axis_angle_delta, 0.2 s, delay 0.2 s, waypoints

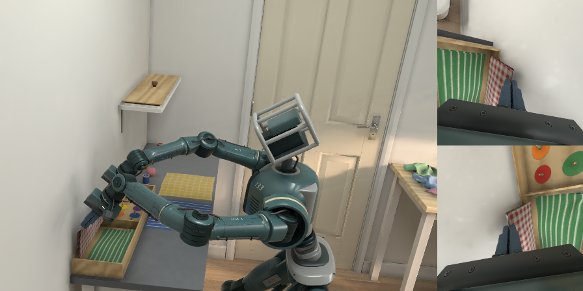R 693 33 946, 62 0 -79, -79 0 -62, 2. L 691 224 948, 62 0 -79, 79 1 62, 2. Base. Camera 247 1452 1752, 2 -93 -36, -99 -6 9

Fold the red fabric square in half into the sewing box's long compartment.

right position: 0.5 -0.1 -2.4; rotation: -0.11 -0.79 -0.61 0.2; gripper: 0.5
left position: 0.5 0.0 -2.4; rotation: 0.24 -0.88 0.40 0.1; gripper: 0.4
base: 0.0 0.0 0.0
